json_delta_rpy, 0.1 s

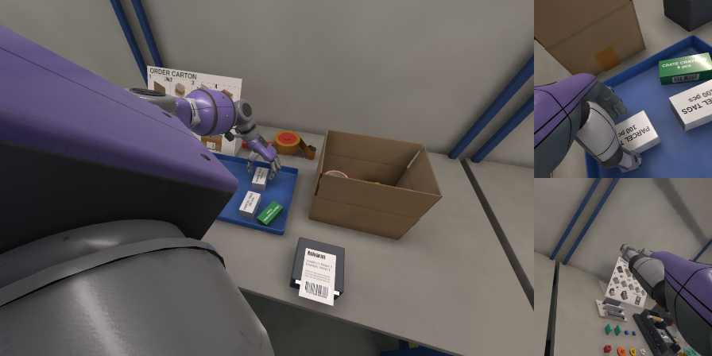R 468 -369 331, 49 8 -87, 85 14 50, 30, tips 55 104 74, 26 144 97, 4 153 102, -18 147 95. L 377 472 54, -20 2 -98, -60 79 14, 60, tips 15 -9 125, 21 -84 126, 4 -85 125, -12 -85 122. Base. Head 51 48. Camera 69 61 601, 42 52 -75, 77 -63 0

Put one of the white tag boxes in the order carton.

{"left": {"position": {"x": -0.1, "y": -0.3, "z": -7.0}}}
